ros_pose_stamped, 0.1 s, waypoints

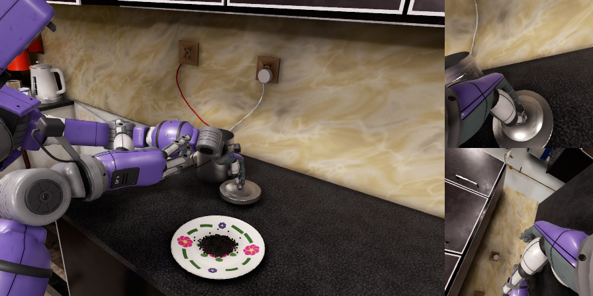R 468 -44 391, 8 99 13, 97 -5 -25, 96, tips 15 -12 123, 21 106 124, 4 106 125, -13 107 122. L 693 376 55, 31 -14 -94, -40 -91 0, 9, tips 15 -29 124, 15 -61 126, 6 -44 67, -10 -40 59. Camera 549 -580 599, 7 91 -40, 100 -6 5
right_pose: {position: {x: 0.4681, y: -0.0436, z: 0.3912}, orientation: {x: -0.537, y: -0.383, z: -0.485, w: 0.574}}
right_gripper: {position: 0.0960}
right_thumb: {thumb_x: 0.0149, thumb_y: -0.0120, thumb_z: 0.1231}
right_index: {index_x: 0.0211, index_y: 0.1056, index_z: 0.1242}
right_middle: {middle_x: 0.0039, middle_y: 0.1063, middle_z: 0.1253}
right_ring: {ring_x: -0.0126, ring_y: 0.1067, ring_z: 0.1216}
left_pose: {position: {x: 0.6932, y: 0.3762, z: 0.0548}, orientation: {x: 0.964, y: -0.204, z: 0.169, w: 0.037}}
left_gripper: {position: 0.0086}
left_thumb: {thumb_x: 0.0151, thumb_y: -0.0287, thumb_z: 0.1245}
left_index: {index_x: 0.0154, index_y: -0.0608, index_z: 0.1260}
left_middle: {middle_x: 0.0063, middle_y: -0.0438, middle_z: 0.0668}
left_ring: {ring_x: -0.0098, ring_y: -0.0404, ring_z: 0.0585}

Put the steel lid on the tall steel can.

right_pose: {position: {x: 0.4679, y: -0.0439, z: 0.3913}, orientation: {x: -0.537, y: -0.383, z: -0.485, w: 0.574}}
left_pose: {position: {x: 0.6935, y: 0.3760, z: 0.1454}, orientation: {x: 0.962, y: -0.210, z: 0.169, w: 0.034}}
left_gripper: {position: 0.0000}
left_thumb: {thumb_x: 0.0163, thumb_y: -0.0457, thumb_z: 0.1195}
left_index: {index_x: 0.0178, index_y: -0.0449, index_z: 0.1211}
left_middle: {middle_x: 0.0063, middle_y: -0.0438, middle_z: 0.0638}
left_ring: {ring_x: -0.0098, ring_y: -0.0411, ring_z: 0.0572}
